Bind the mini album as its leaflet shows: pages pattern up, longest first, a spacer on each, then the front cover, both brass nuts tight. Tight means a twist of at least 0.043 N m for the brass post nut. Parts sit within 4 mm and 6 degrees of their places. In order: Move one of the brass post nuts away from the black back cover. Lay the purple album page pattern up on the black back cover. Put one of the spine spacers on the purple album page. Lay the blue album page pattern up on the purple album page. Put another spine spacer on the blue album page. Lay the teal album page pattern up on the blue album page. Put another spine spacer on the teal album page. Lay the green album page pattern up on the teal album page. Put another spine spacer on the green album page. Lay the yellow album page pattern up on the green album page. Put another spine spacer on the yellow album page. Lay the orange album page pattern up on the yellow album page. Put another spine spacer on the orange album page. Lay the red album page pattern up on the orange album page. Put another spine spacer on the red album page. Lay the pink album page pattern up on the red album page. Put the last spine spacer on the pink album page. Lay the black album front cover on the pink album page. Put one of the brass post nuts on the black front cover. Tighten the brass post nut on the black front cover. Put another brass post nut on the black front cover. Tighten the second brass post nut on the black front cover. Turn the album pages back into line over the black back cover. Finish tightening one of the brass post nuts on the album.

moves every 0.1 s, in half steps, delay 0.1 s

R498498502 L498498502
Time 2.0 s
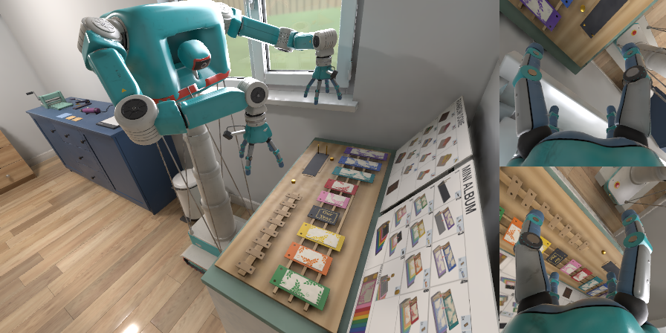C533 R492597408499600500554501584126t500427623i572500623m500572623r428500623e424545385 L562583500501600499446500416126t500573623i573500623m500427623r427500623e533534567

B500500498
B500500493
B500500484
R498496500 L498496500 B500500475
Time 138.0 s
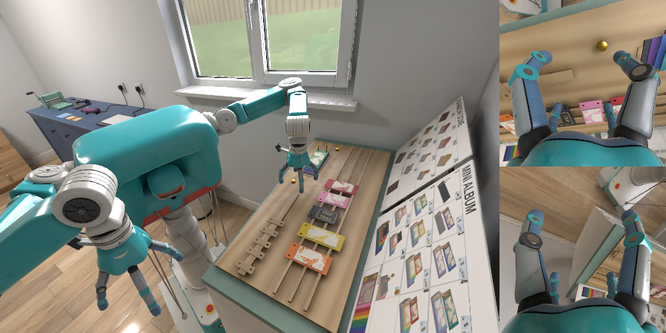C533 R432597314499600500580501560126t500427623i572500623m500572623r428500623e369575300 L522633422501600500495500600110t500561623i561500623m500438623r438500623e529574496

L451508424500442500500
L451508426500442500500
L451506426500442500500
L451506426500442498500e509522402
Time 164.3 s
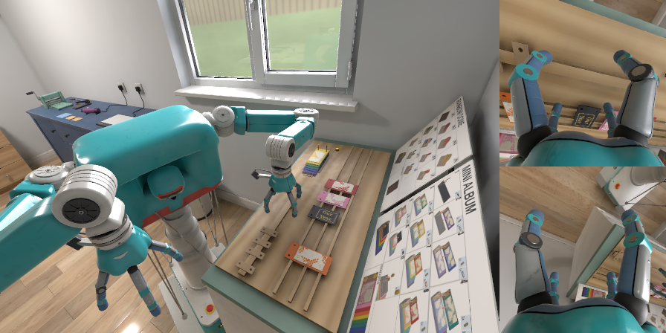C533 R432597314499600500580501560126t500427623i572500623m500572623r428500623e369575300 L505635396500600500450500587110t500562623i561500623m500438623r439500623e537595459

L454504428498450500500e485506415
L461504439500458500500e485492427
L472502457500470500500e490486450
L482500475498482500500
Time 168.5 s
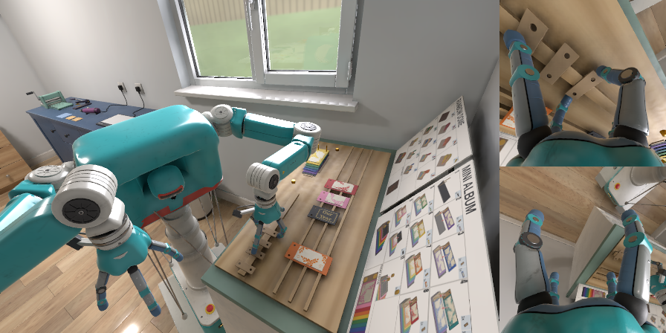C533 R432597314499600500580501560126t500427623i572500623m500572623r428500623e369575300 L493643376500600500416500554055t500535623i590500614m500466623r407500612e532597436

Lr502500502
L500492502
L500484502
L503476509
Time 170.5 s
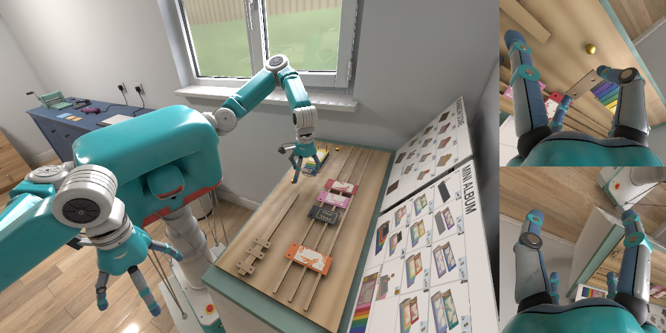C533 R432597314499600500580501560126t500427623i572500623m500572623r428500623e369575300 L533631440500600500416500554055t500535623i590500614m500466623r410500614e518553504

L555488591e450456523
L555492591
L555496591
L555496591
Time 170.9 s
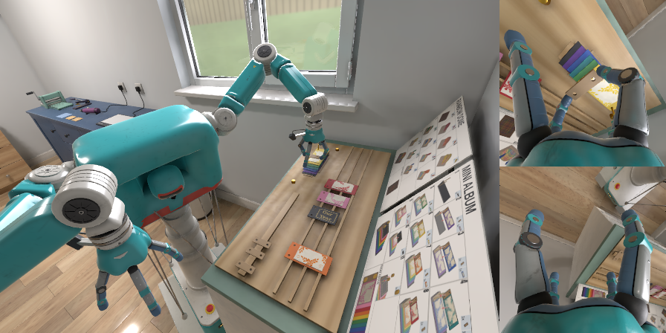C533 R432597314499600500580501560126t500427623i572500623m500572623r428500623e369575300 L545629459500600500416500554055t500535623i590500614m500466623r410500614e506542509

L557498592
L553500587
L547500578
L537498562
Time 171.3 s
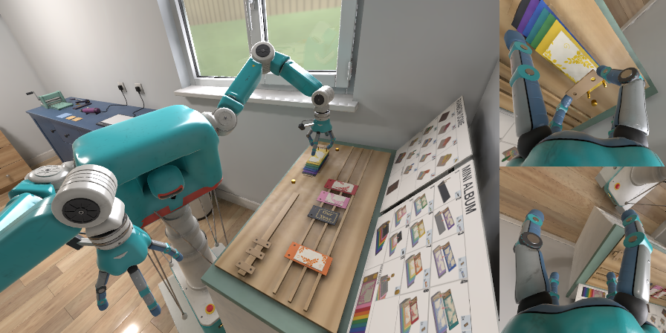C533 R432597314499600500580501560126t500427623i572500623m500572623r428500623e369575300 L557630478500600500416500554055t500535623i590500614m500466623r410500614e503541510

L524498542
L512498524
hold
L502498502
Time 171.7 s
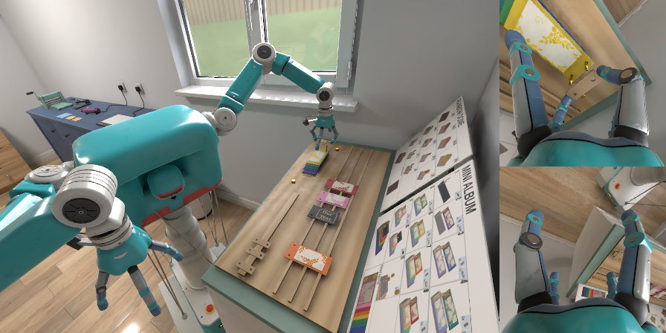C533 R432597314499600500580501560126t500427623i572500623m500572623r428500623e369575300 L562630486500600500416500554055t500535623i590500614m500466623r410500614e503542511

L500498500
hold
hold
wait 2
L495500493
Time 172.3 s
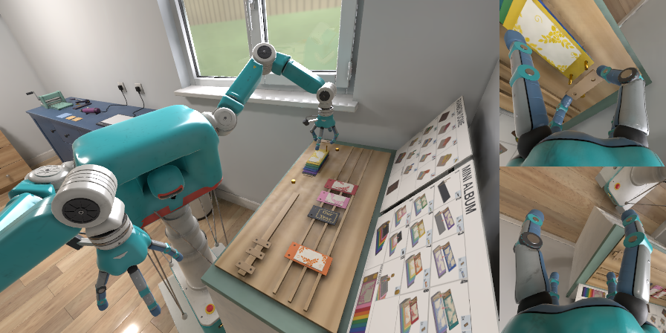C533 R432597314499600500580501560126t500427623i572500623m500572623r428500623e369575300 L562630486500600500416500554055t500535623i590500614m500466623r410500614e504542511

L492504487
L492508489
L495512493
L496514497
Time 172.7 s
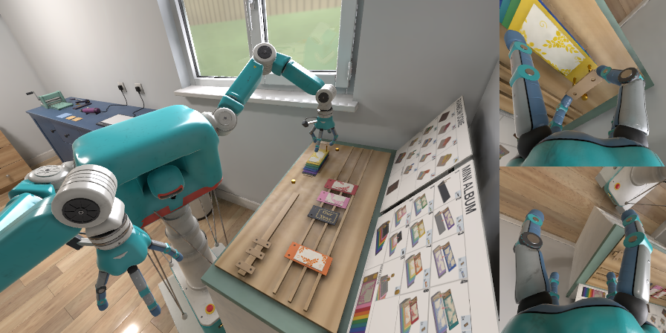C533 R432597314499600500580501560126t500427623i572500623m500572623r428500623e369575300 L561631484500600500416500554055t500535623i590500614m500466623r410500614e504542511

L498516500
L500522500
L500526502
L500526502
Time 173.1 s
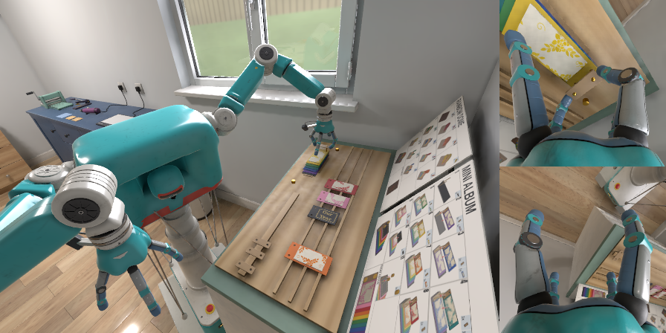C533 R432597314499600500580501560126t500427623i572500623m500572623r428500623e369575300 L561635483500600500416500554055t500535623i590500614m500466623r410500614e506543510

L498522502
Lt500498500m500502500r499500499
L498502502
hold
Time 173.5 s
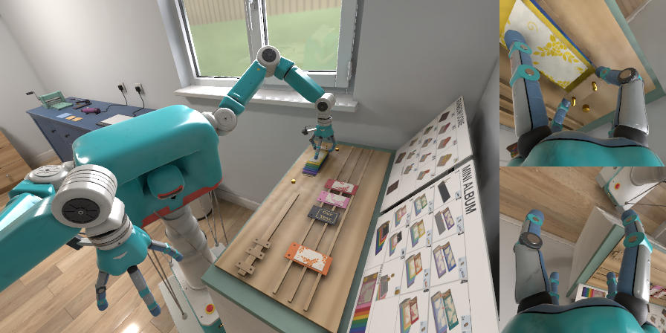C533 R432597314499600500580501560126t500427623i572500623m500572623r428500623e369575300 L561639483500600500416500554050t500533623i590500614m500469622r410500614e507545510

Lr501500500
hold
Lt500499500i501500499m500501500r500500501
Lt500500499i501500500m500501500r499500499
Lt500502500m500499500
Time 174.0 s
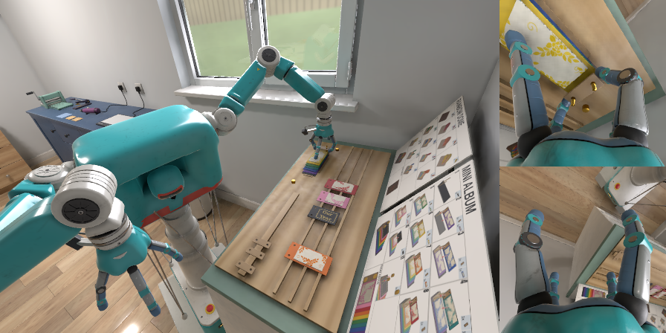C533 R432597314499600500580501560126t500427623i572500623m500572623r428500623e369575300 L561639483500600500416500554050t500533623i589500614m500469622r410500613e507545510

Lt500503500i501500499m500497500
Lt500504500m500495500r499500500
Lt500505501m500493501r499500500
L500500500t500505500i504500497m500493501r497500498
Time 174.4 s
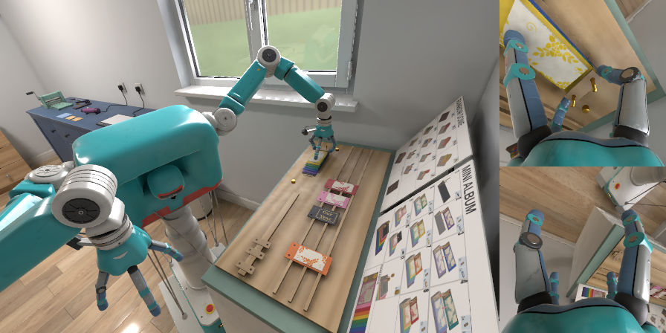C533 R432597314499600500580501560126t500427623i572500623m500572623r428500623e369575300 L561640483500600500416500554057t500536623i590500614m500466622r408500612e507545510

Lt500502500i505500496m500496501r497500497
Lr496500497
Li503500498r497500497
hold
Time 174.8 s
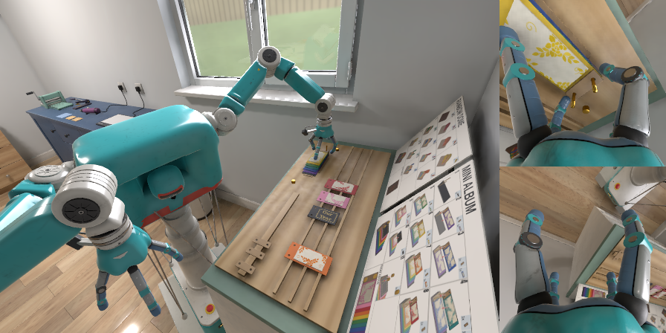C533 R432597314499600500580501560126t500427623i572500623m500572623r428500623e369575300 L561640483500600500416500554065t500539623i595500610m500461623r405500610e508545510

Lr499500499
hold
L500492502t500508500m500492500
L500480502t500516500m500484500
L498466500t500521500m500479500
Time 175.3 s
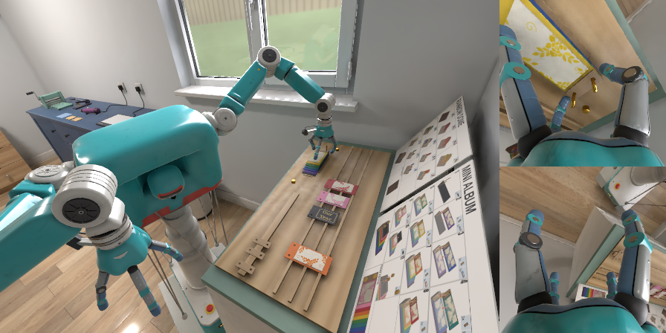C533 R432597314499600500580501560126t500427623i572500623m500572623r428500623e369575300 L561640483500600500416500554068t500541623i596500609m500459623r404500608e507545510

L497448495
L495448483498502500500
L486464461498506500500
L476484436500512500500
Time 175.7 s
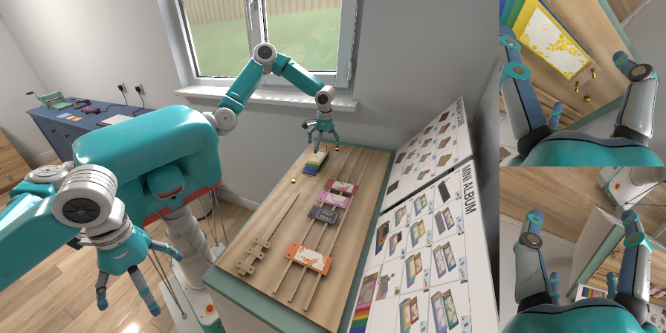C533 R432597314499600500580501560126t500427623i572500623m500572623r428500623e369575300 L560631482500600500416501554108t500561623i596500609m500440623r404500608e504542511

L469494414500516500500
L465498401500518502500
L465500398500518502500
L463504397500518500500
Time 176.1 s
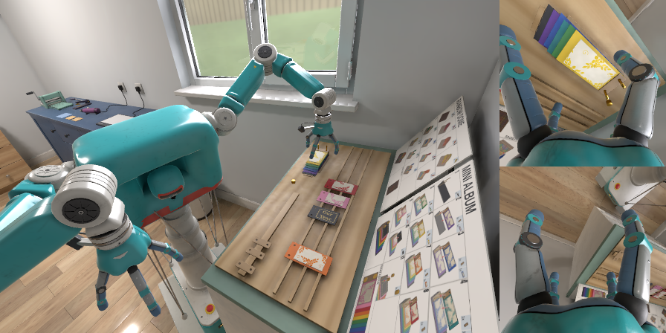C533 R432597314499600500580501560126t500427623i572500623m500572623r428500623e369575300 L554629464500600500422500563110t500562623i596500609m500439623r404500608e507543509

L463506397500518500500
L463506397500518500500
L463506397498518500500
L463506397498518500500
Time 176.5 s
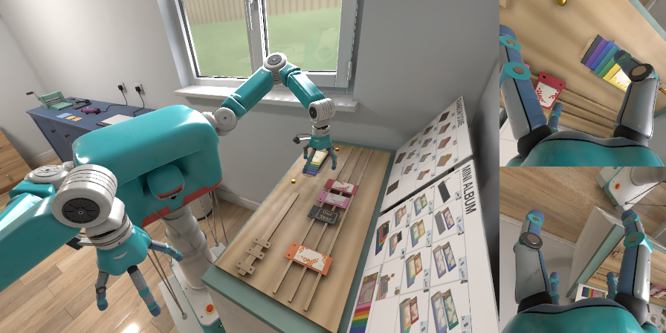C533 R432597314499600500580501560126t500427623i572500623m500572623r428500623e369575300 L546630442500600500432500573110t500562623i596500609m500439623r404500608e517553504

L463506397500518500500
L464508395500518500500e556578424
L464508395500518500500e548568410
Re500504500 L463506397500518500500e539564405
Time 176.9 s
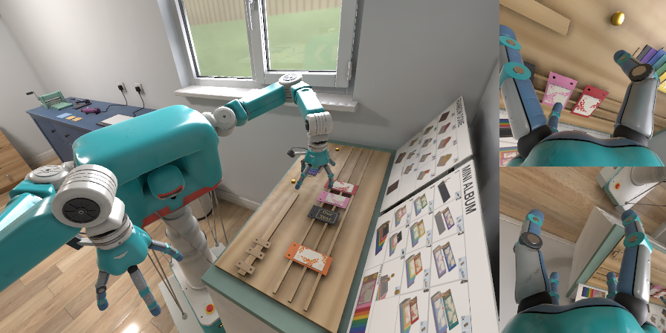C533 R432597314499600500580501560126t500427623i572500623m500572623r428500623e369575300 L538632420500600500442500582110t500562623i596500609m500439623r404500609e530571492

L461506399500518502500
L463506399498518500500
L461508399500518500500
L463506399500518500500
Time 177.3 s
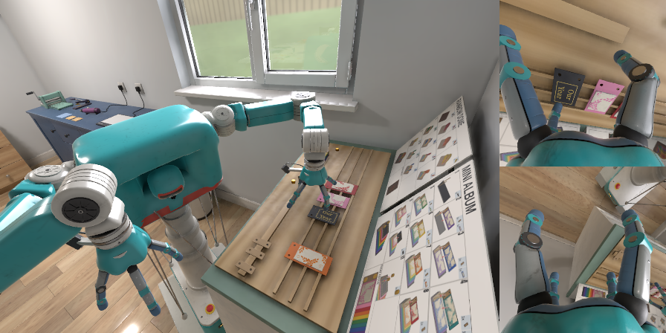C533 R432597314499600500580501560126t500427623i572500623m500572623r428500623e369575300 L530634398500600500454500589110t500562623i596500609m500439623r404500609e537583470

L463506399498518500500
L463506399498518500500
L463506399500518500500
L464506403500518500500
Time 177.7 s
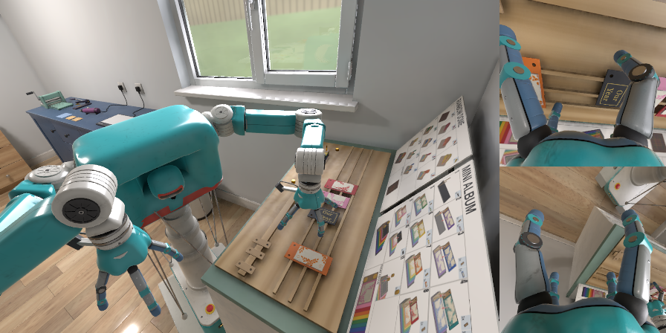C533 R432597314499600500580501560126t500427623i572500623m500572623r428500623e369575300 L523636375500600500466500594110t500562623i596500609m500439623r404500609e536590446

L467504414498516500500
L476502434498512498500
L483500455498508500500
L490500476498504500500
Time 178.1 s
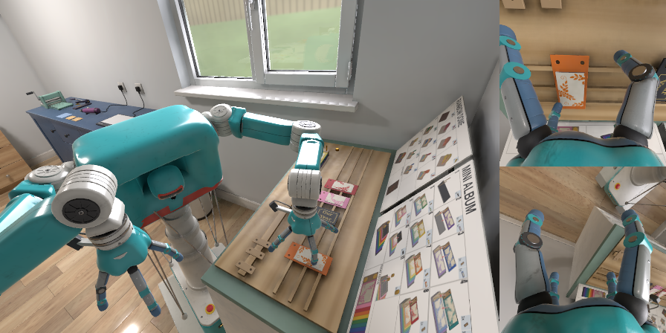C533 R432597314499600500580501560126t500427623i572500623m500572623r428500623e369575300 L516637357500600500477500597110t500562623i596500609m500439623r404500609e530592428

L495498491
hold
hold
hold
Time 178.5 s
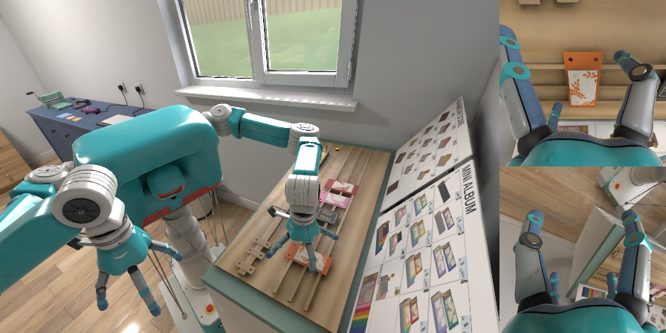C533 R432597314499600500580501560126t500427623i572500623m500572623r428500623e369575300 L515637353500600500479500598110t500562623i596500609m500439623r404500609e528592424

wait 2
Lt500501500i498500502m500498500r502500502
Lt500505501i491500507m500495500r509500507
Lt500508501i482500512m500491500r518500512
Lt500508500i480500512m500491500r520500512
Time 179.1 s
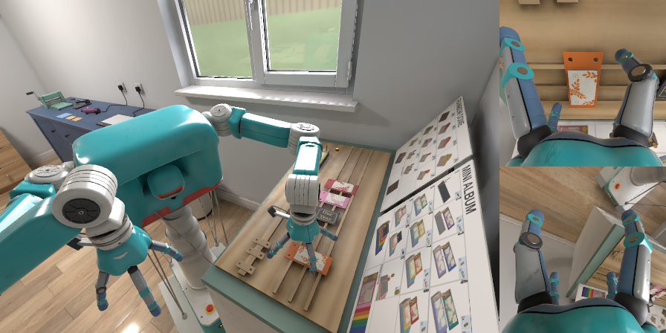C533 R432597314499600500580501560126t500427623i572500623m500572623r428500623e369575300 L515637353500600500479500598117t500565623i591500613m500435623r409500613e528592424

Lt500506499i485500508m500494500r515500508
hold
Lt500501500
hold
